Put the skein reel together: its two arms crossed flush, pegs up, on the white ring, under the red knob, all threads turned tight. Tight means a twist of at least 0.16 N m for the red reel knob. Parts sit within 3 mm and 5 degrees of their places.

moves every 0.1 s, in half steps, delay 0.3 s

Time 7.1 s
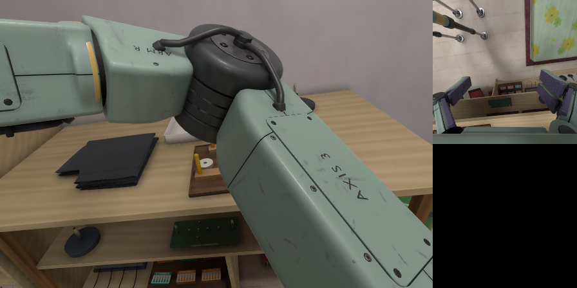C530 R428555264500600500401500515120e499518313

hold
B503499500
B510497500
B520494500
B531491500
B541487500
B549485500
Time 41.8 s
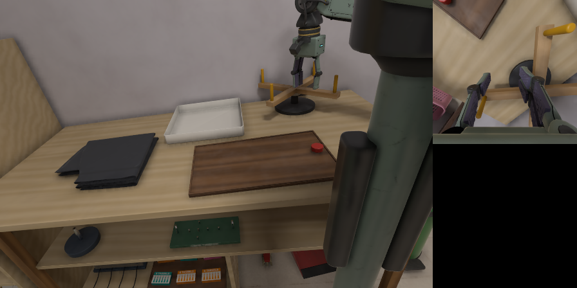C530 R567569450501600502437499578056e628528388

R483516387498506501500
R482520389498506501500
R482524391498506501500
R483532395496508501500
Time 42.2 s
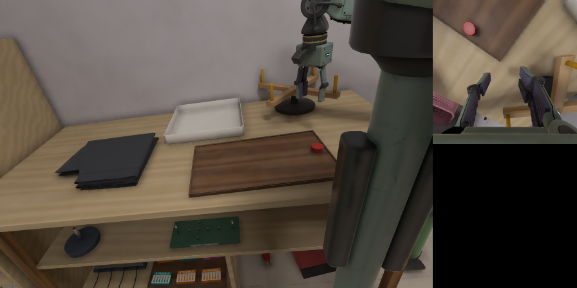C530 R563571427501600501441499581056e637527379

R485540400496508501500
R490544426498506501500e518522489
R493542454e513528500
R496528478
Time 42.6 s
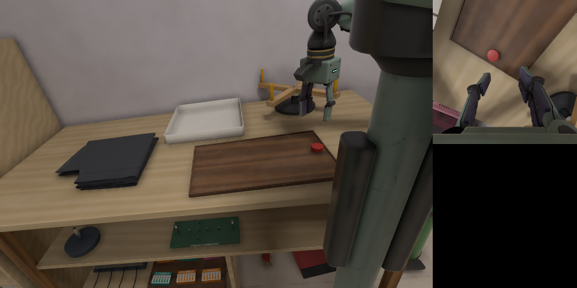C530 R560576405501600501445500583056e642527372

hold
hold
hold
hold
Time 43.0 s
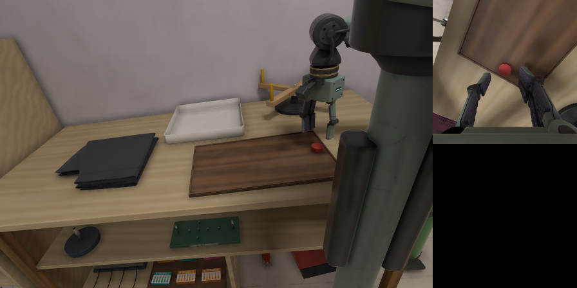C530 R559583397500600501446500584056e645531371

hold
R498520499
R498540501
R499548502
R500546500
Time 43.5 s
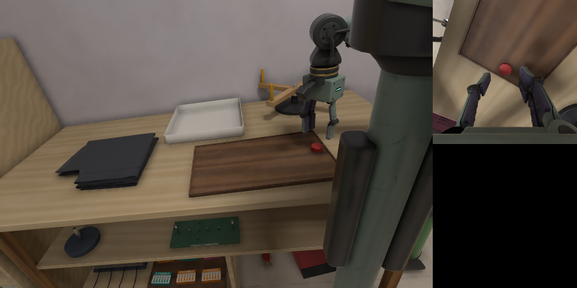C530 R559583397500600500446500584056e645531371

R501538498
R500528500
R500516500
hold
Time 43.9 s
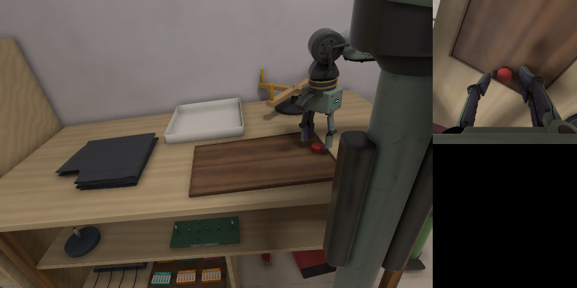C530 R558592397500600500446500584056e645535372

hold
R500498500500502500460
R500498500500502500460
R500500500500500500460
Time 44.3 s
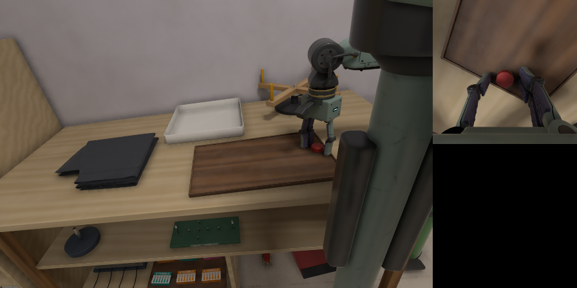C530 R558596397500600500446500584056e645537373

R500500500500500500460
R500500500500500500460
R500500500500500500466
hold
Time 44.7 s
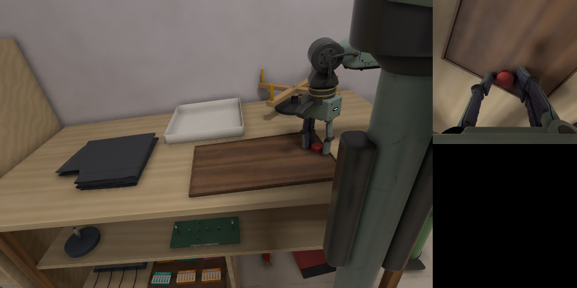C530 R558596397500600500447500585043e645536372

hold
hold
hold
hold
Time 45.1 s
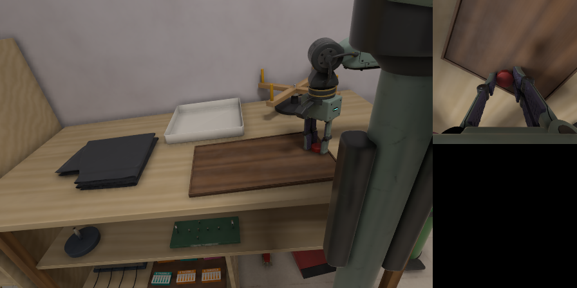C530 R558596397500600500447500585032e645536372

hold
R501476517
R504454537
R508446567
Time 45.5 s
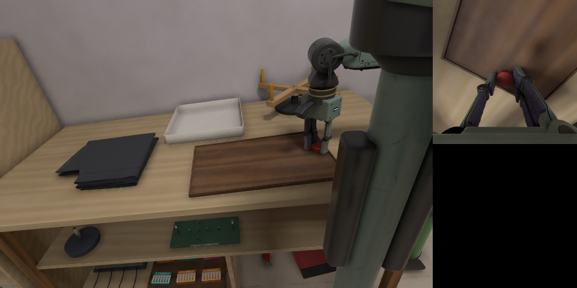C530 R558596397500600500447500585032e645536372

R511454591
R513458606
R514460610
R514462610
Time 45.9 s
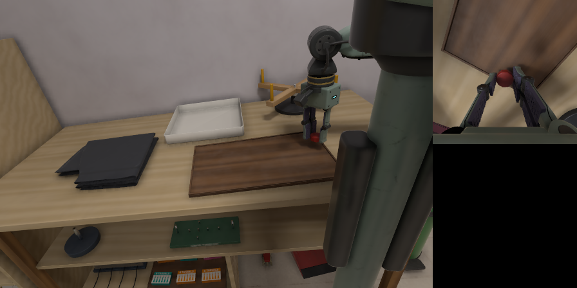C530 R559589404500600500447500585032e644534373

R512464608
R512466608
R514468610
R515468615
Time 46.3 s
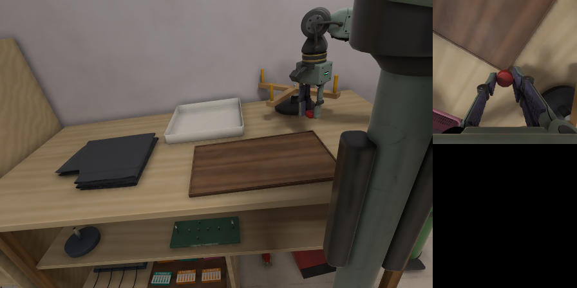C530 R562580426500600499447501585032e638532380

R513468612
R513470612
R513474612
R513478612
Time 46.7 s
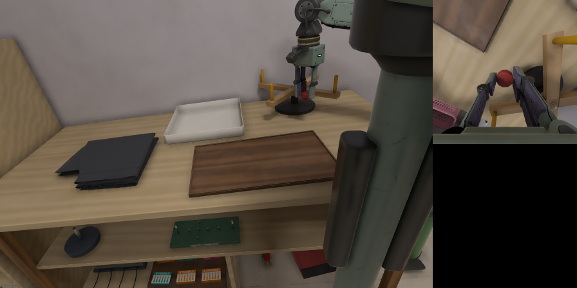C530 R565573448500600499447501585032e629530388

R513482612
R511492593
R508504565
R504506537
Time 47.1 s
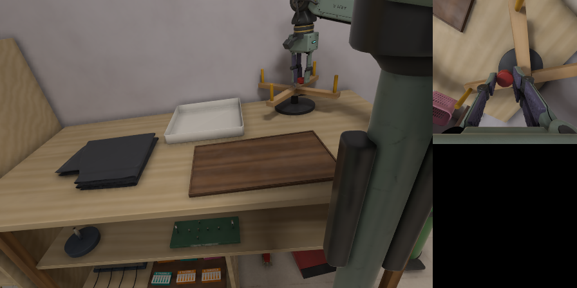C530 R568568471499600499447501585032e615529398

hold
hold
hold
R495504496
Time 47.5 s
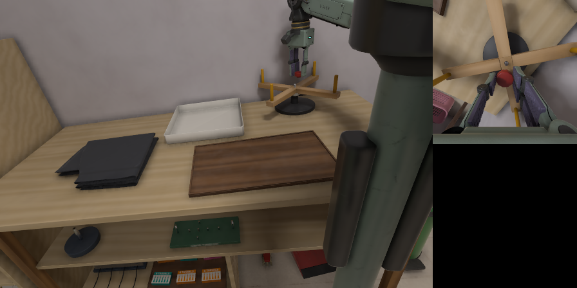C530 R570567485500600499447501585032e600530404

R490508493
R484512489
R482512489
R484514491
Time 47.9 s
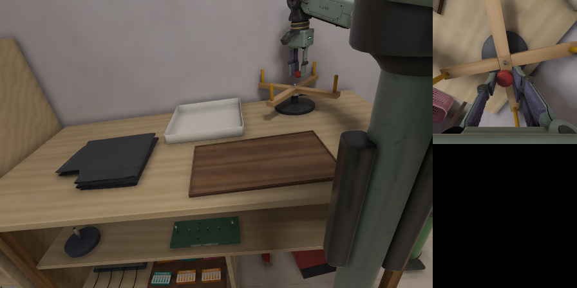C530 R570567485500600500447500585032e601530404

R489516495
R494516498
R498516499
R500516500
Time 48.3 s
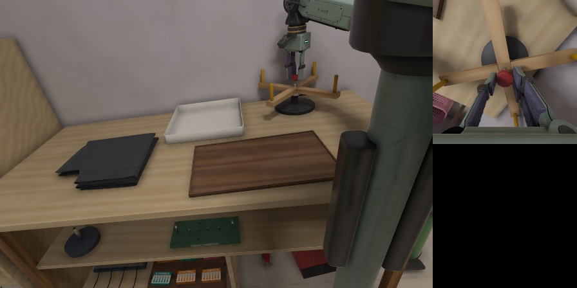C530 R567570483500600500447500585032e603531404

R502516501
R500512500
R500508500
hold
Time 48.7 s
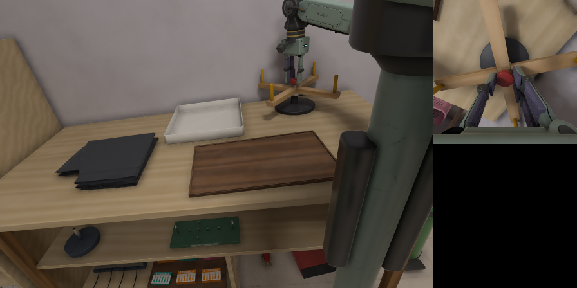C530 R566573483500600500447500585032e604532404

hold
R500504500500526500500
R500504500500556500500
R500504500500584500500
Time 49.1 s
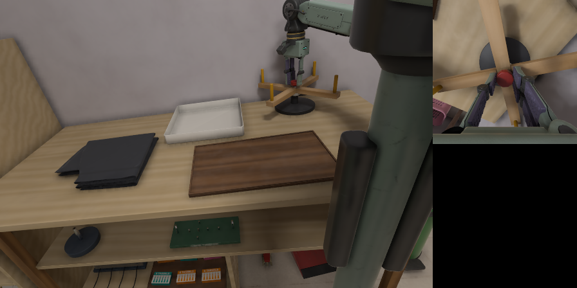C530 R566575483500600500447500585032e604533404

R500504500500602500500
R500504500500612500500
R500504500500614500500
R500504500500614500500
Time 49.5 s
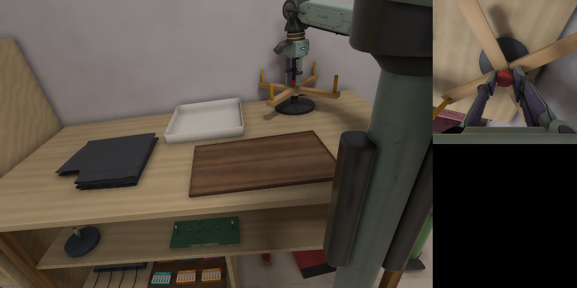C530 R566575483500600500477500597032e604533403

R501504498500614500500
R501504498500616500500
R501502498500616500500
R501502498498614499500
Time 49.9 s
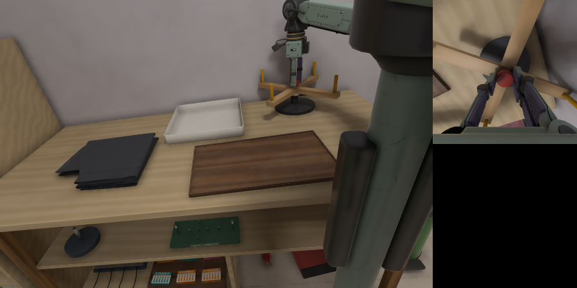C530 R566575483500600500553500585032e604531403

R501502498498612499500
R499502498500614500500
R499502498500612500500
R499502498499614502500
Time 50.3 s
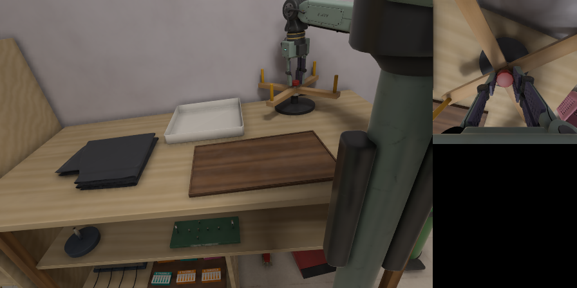C530 R566575483500600500598500521032e604530403

R499502498499616502500
R499502498499614502500
R499502498499614502500
R498502499499614502500
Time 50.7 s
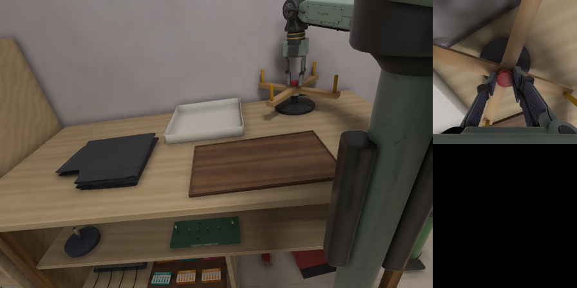C530 R566575483500600500583500445032e604528402

R498502499500612500500
R498502499500612500500
R498502499500610500500
R498502499500594500500
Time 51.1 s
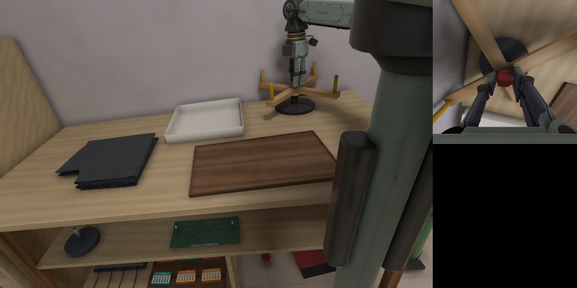C530 R566575483500600500518500402032e603526402

R498502501500572500511
R498502501500542500500
R498502501502516501500
hold
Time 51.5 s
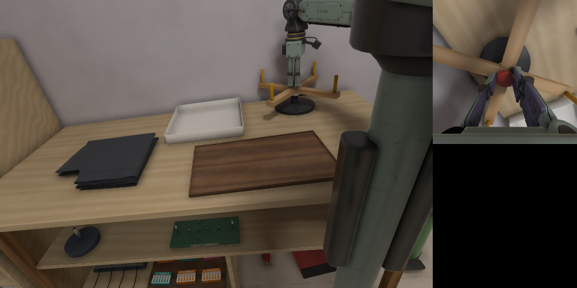C530 R566575483500600500446500416032e602524401

R502498499500500500500
hold
R500500500
hold
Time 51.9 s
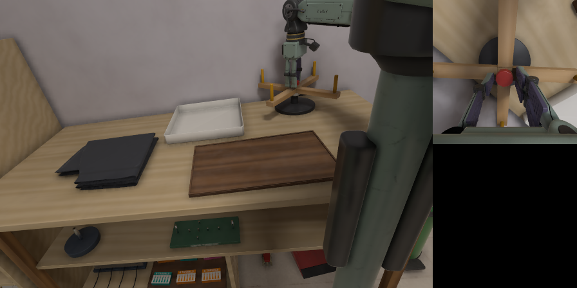C530 R566575483500600500431500427043e602523401

hold
R500500500500474500500
R500500500500444500500
R500500500500414500500
R500500500500396500500
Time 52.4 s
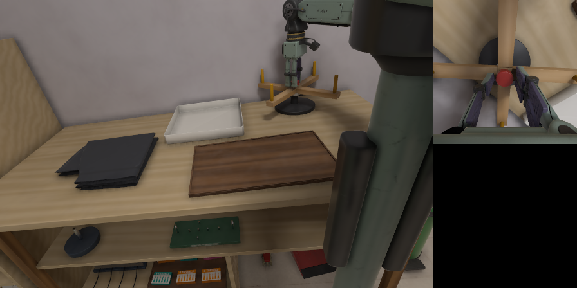C530 R566575483500600500432500427043e602523401

R500500500500388500500
R502500501500388500500
R500500500500386500500
R500500500500386500500
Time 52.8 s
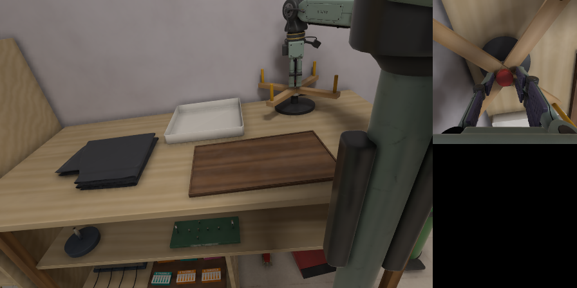C530 R566575483500600500488500401043e603525401

R500500500500388500500
R500500500500388500500
R500500500500386500500
R500500500500386500500
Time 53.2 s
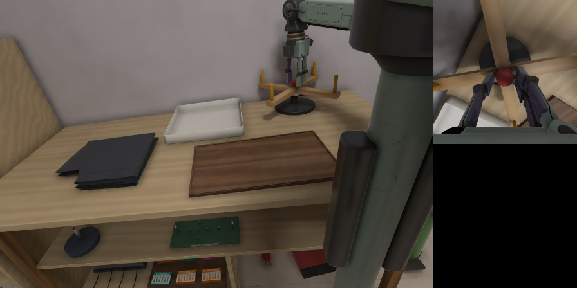C530 R566575483500600500563500422043e603527402

R500500500500388500500
R500502500500386500500
R500502500500388500500
R500500500500386500500
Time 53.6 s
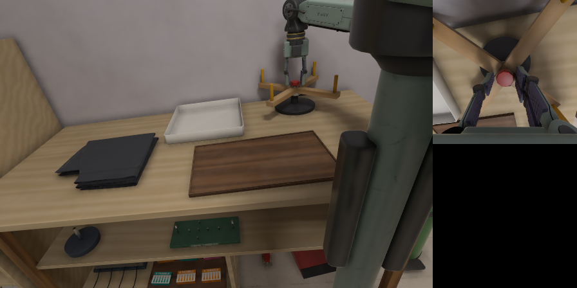C530 R566575483500600500600500492043e604529402

R500498500500386500500
R500498500500386500500
R500500500500388500500
R500502500500386500500
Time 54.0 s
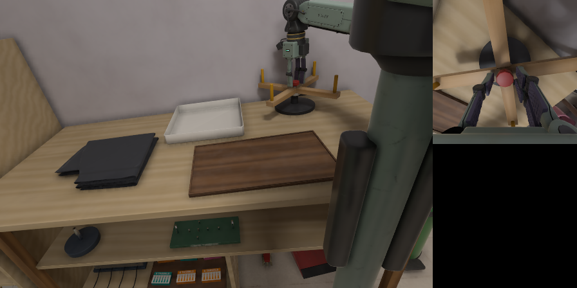C530 R566575483500600500575500566043e604531403

R500500500500388500500
R500500500500386500500
R500500500500386500500
R500500500500388500500
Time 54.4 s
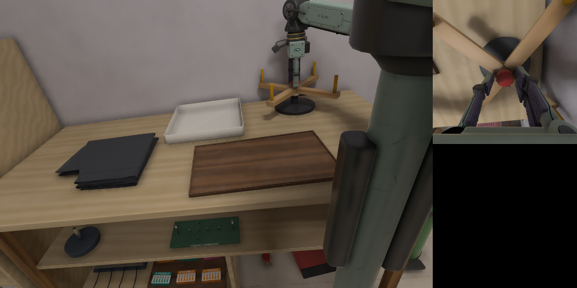C530 R566575483500600500505500600043e604532403

R500500500500386500500
R500500500500392500500
R500500500500408500500
R500500500500432500460
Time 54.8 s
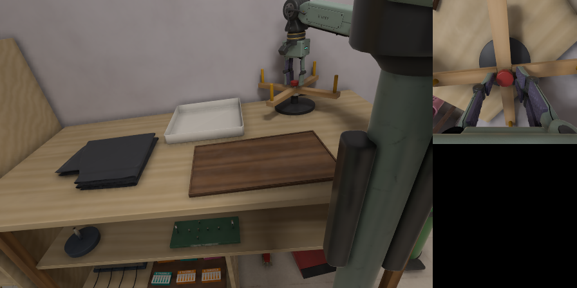C530 R566575483500600500432500573043e605533404

R500500500500462500460
R500500500500490500460
R500500500500524500464
R498500499500554500500
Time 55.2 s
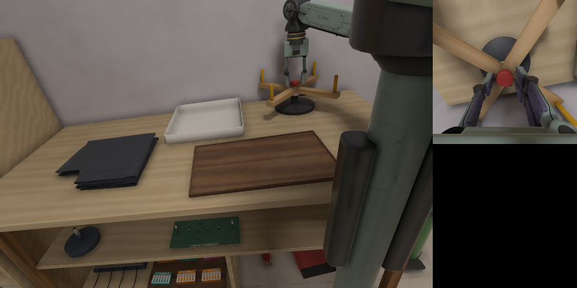C530 R566575483500600500403500522040e604534404

R498500499500584500500
R498500499500604500500
R500500500500614500500
R500500500500614500500
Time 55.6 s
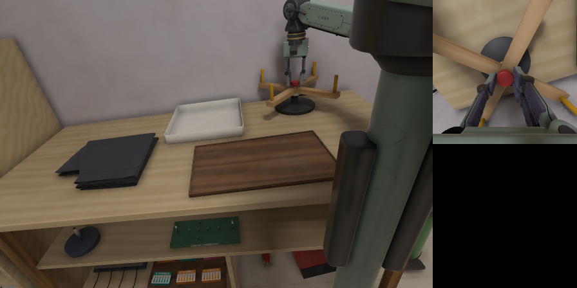C530 R566575483500600500410500544032e605534404

R499500502500612500500
R499500502500614500500
R499500502500614500500
R500500500500614500500
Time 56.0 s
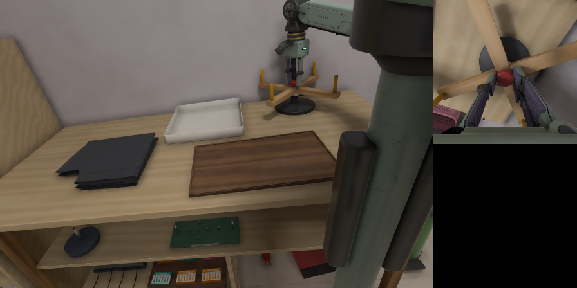C530 R566575483500600500468500595032e605533403

R500500500500614500500
R500500500500614500500
R500500500500614500500
R500500500500616500500
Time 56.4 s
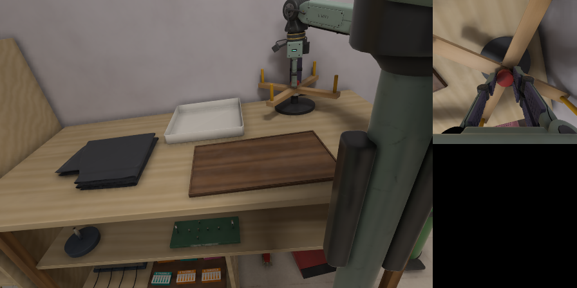C530 R566575483500600500547500588032e604532403

R500500500500614500500
R500500500500616500500
R500500500500616500500
R500500500500614500500
